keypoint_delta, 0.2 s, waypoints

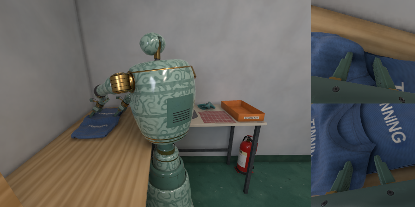R -387 498 1263, -68 74 2, 4 0 100, 45. L -614 499 1271, -68 73 4, 3 -3 100, 43. Base. Camera 1357, -1 31 95, 100 4 0

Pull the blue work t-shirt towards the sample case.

R499499499502503507502501498 L500498499501501498501503507 B500500500
